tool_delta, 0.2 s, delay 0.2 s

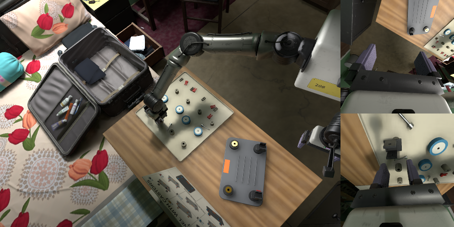R -237 1188 556, 2 100 -2, 69 0 73, 43. L 364 833 238, 0 100 0, -88 0 48, 94. Base. Camera 1299, -14 89 43, 99 15 0

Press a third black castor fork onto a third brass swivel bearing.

R525488523501503509500 L500500500 B500500500
